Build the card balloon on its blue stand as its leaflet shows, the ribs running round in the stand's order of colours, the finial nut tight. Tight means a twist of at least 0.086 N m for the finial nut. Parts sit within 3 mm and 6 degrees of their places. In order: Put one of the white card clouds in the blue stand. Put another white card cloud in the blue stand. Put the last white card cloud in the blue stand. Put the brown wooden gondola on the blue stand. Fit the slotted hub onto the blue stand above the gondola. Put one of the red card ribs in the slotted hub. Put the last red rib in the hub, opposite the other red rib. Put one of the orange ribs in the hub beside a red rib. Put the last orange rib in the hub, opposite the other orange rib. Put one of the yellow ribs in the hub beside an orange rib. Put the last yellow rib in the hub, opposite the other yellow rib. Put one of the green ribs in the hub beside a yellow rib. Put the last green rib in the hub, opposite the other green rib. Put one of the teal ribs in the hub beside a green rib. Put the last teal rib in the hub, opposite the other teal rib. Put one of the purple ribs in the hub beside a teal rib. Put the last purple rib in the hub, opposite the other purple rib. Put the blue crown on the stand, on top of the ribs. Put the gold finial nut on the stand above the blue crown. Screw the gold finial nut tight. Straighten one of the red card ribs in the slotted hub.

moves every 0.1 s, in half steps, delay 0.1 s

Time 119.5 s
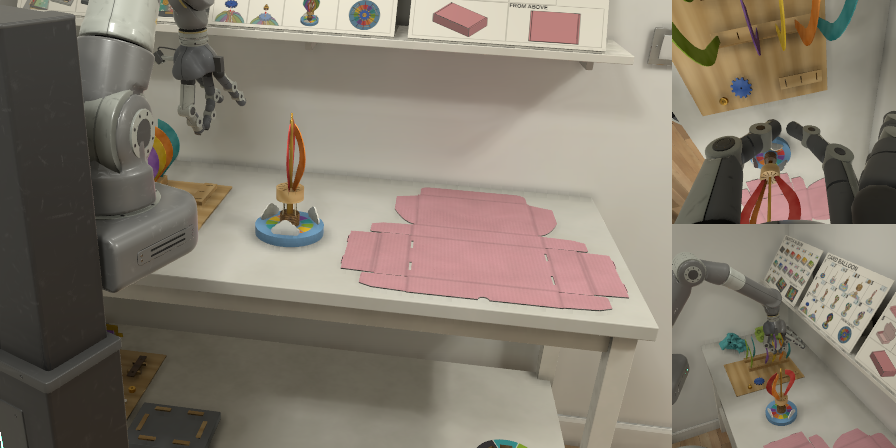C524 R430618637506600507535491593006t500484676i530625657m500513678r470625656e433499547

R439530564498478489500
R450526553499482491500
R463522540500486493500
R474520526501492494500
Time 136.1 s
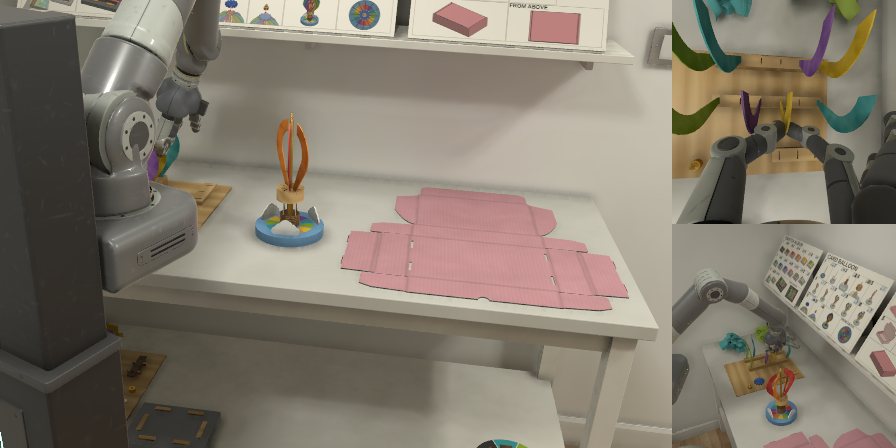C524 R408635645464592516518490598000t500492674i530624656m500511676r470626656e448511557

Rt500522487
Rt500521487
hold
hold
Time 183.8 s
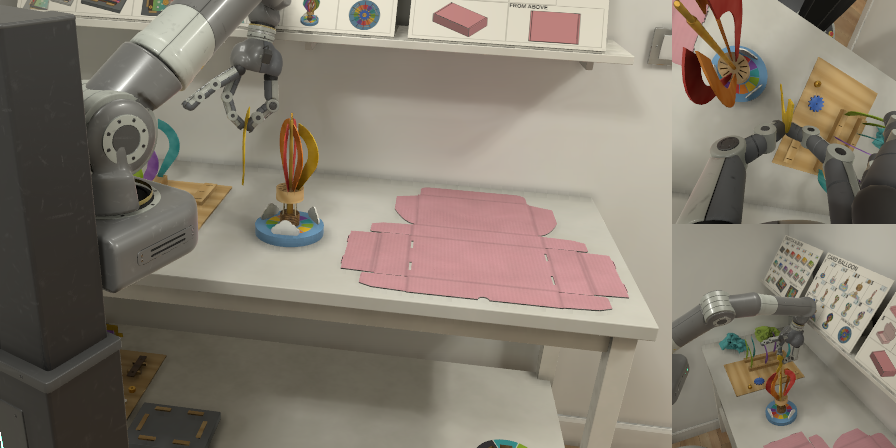C524 R459613628488594470406480474000t500491674i530624656m500511675r470627655e473522554

R531488500491468494500
R523492502495478496500
R517498501495486496500
R513504499498492497500
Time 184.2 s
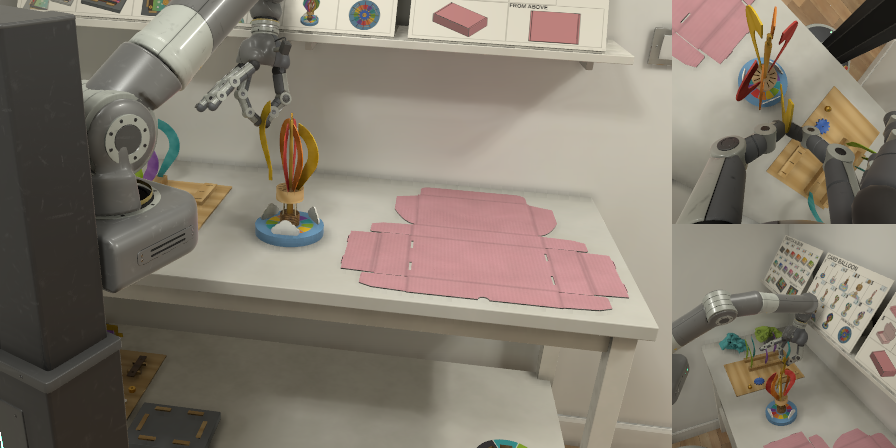C524 R467610627501593464414482452000t500491674i530624656m500511675r470627655e471523556

R506508498499496498500
R503506498499498498500
R502502499
hold
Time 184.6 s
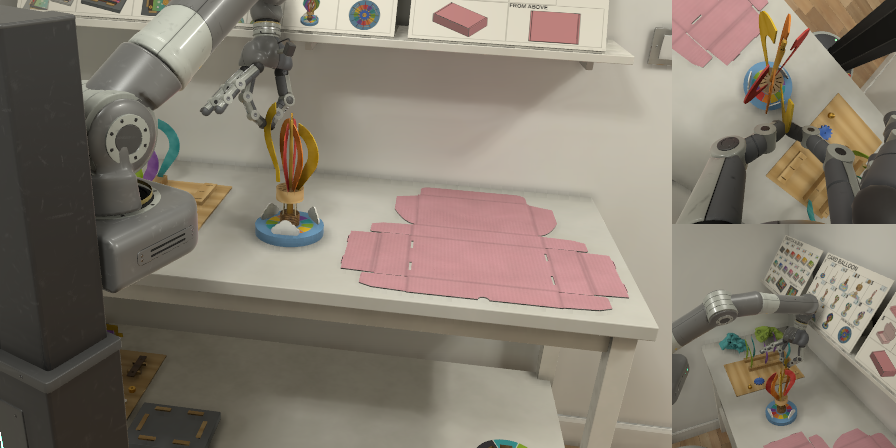C524 R469611627504593463416483448000t500491674i530624656m500511675r470627655e471524557

hold
R502498499502498496500
R501500497505494492500
R498500497506494491500
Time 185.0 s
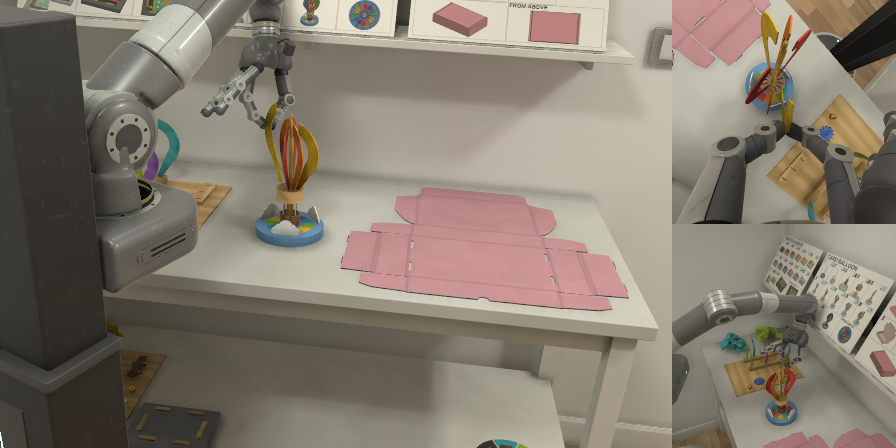C524 R469611627506593464417485447000t500491674i530624656m500511675r470627655e470523556

R499500498506494491500
R501506497503496493500
R499510498
R500510500
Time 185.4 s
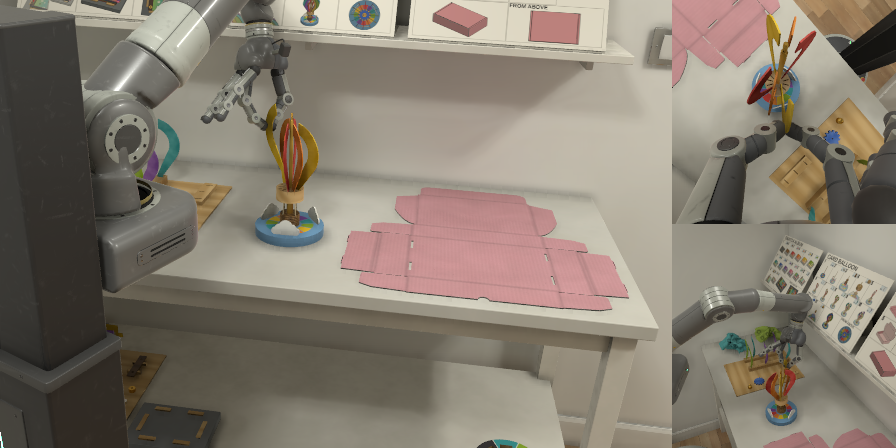C524 R469612626513594468418492444000t500491674i530624656m500511675r470627655e470520554

R501506502
R498504504501500502500
R496502505
R496500505503500501500
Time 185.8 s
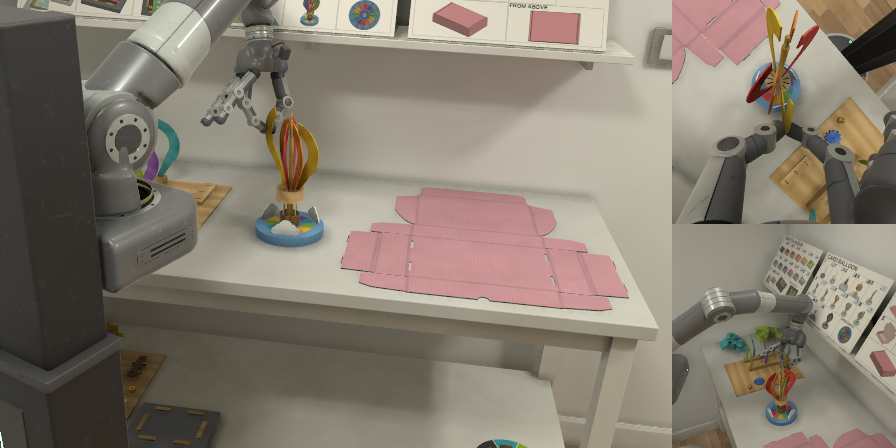C524 R469614627512594468418491443000t500491674i530624656m500511675r470627655e470521555

R496500505
R496500505501500502500
R495500503502498503500
R492496491506484506500
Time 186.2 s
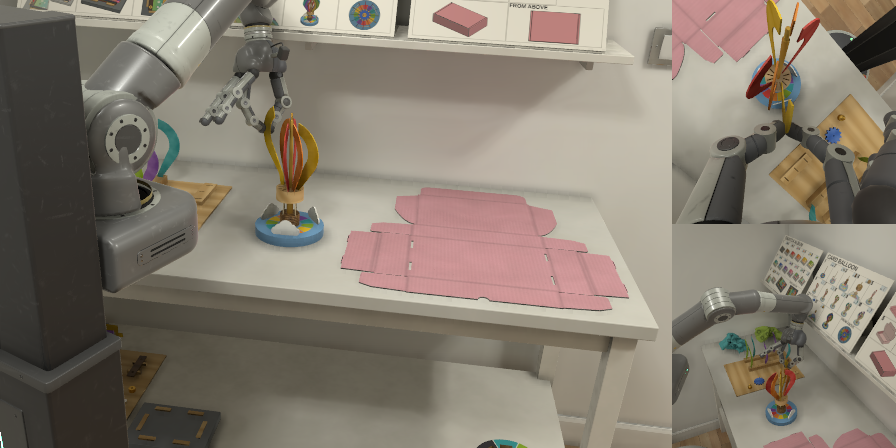C524 R468614628511594469418491443000t500491674i530624656m500511675r470627655e470522555

R491494478510468508500
R489492471511460510500
R494492471510462512500e527474445
R510492475513476518500e543482437
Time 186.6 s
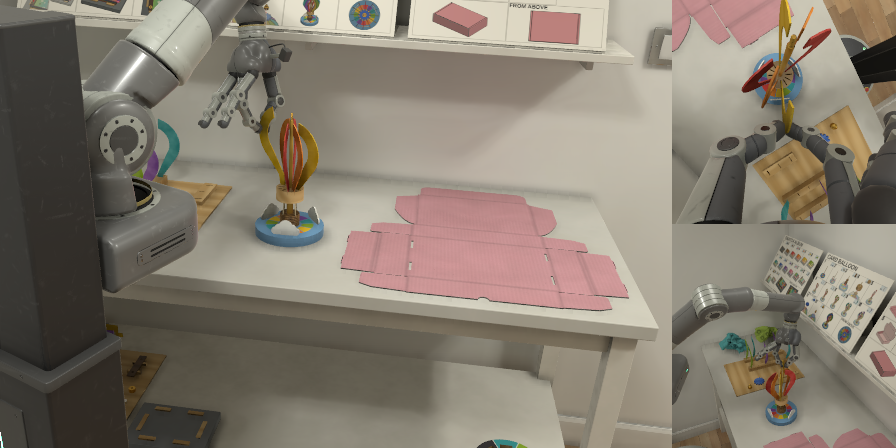C524 R466613624512597478435491425000t500491674i530624656m500511675r470627655e473516548

R526490477518492524500
R524494482516500521500
R516498488510502515500
R505500497
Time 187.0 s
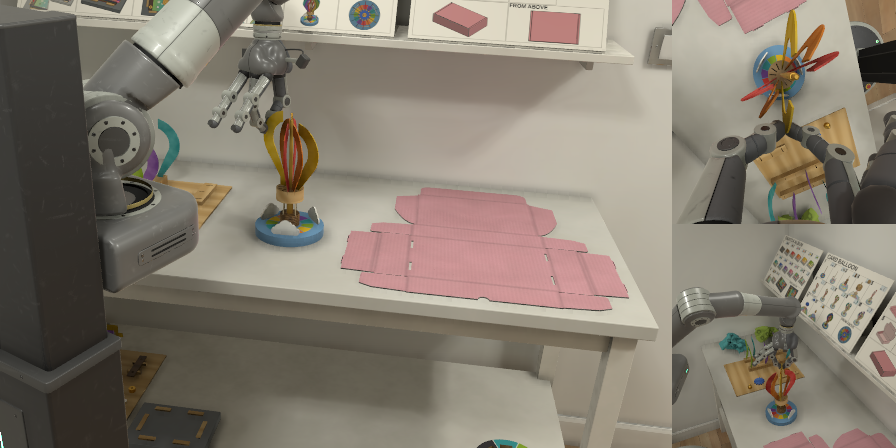C524 R470611619499599490442491419000t500491674i530624656m500511675r470627655e482513534

hold
R502500499
hold
hold
R500502500498498501500
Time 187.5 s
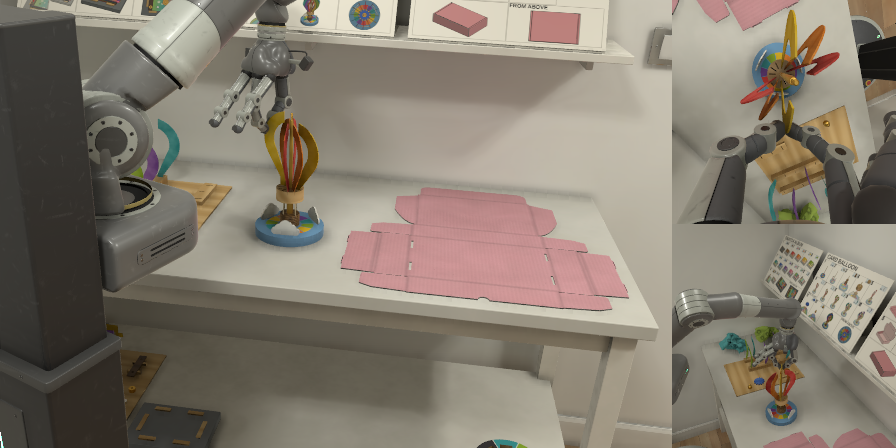C524 R470611619497600491441491419000t500491674i530624656m500511675r470627655e484513532

R503502501497496499500
R503502501495496496500
R500504500491496494500
R497506502486496485500
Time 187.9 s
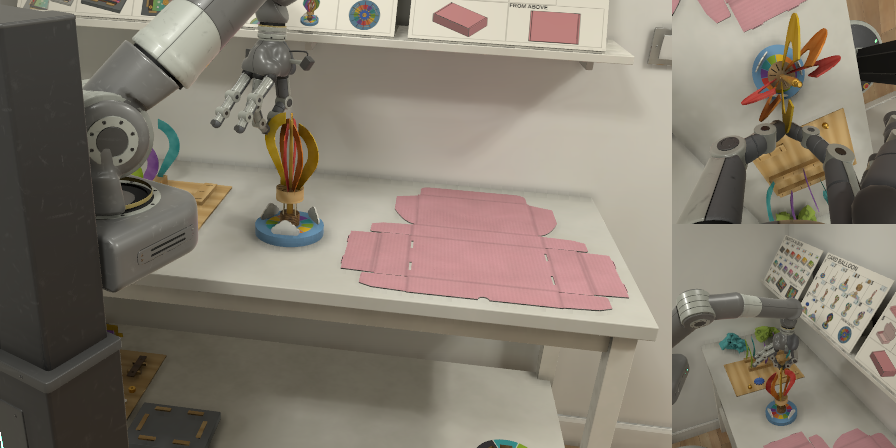C524 R471612619498599488443489418000t500491674i530624656m500511675r470627655e483514533

R496508505482498476500
R493508504481498470500
R495508503480498468500
R497510502483500473500
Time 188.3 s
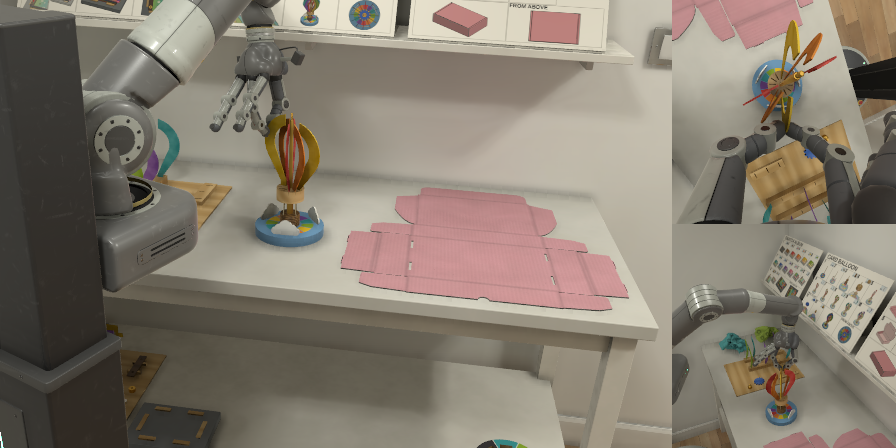C524 R470613619514596476443488418000t500491674i530624656m500511675r470627655e475514543

R497510502487500480500
R500508500491500486500
R502504499497502495500
hold
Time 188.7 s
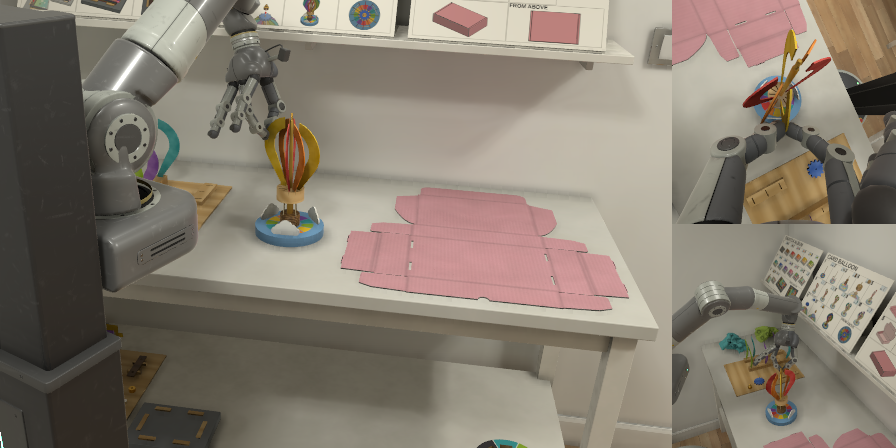C524 R470615620528590467442489420000t500491674i530624656m500511675r470627655e467516552

R502502499
hold
hold
Rt500508497m500493498
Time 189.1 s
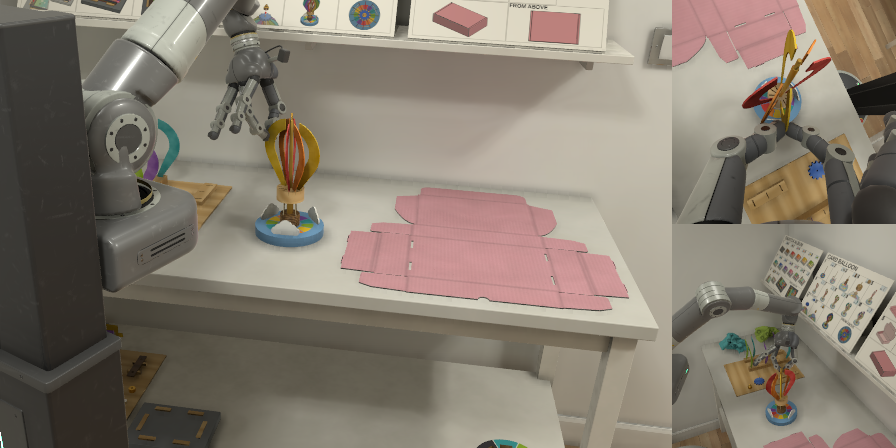C524 R470616620528590467441489420000t500491674i530624656m500511675r470627655e467516552

Rt500503499m500497499
Rt500501500m500499500
Rt500500499
Rm500498499
Rt500501499
hold
Rt500501500m500499499
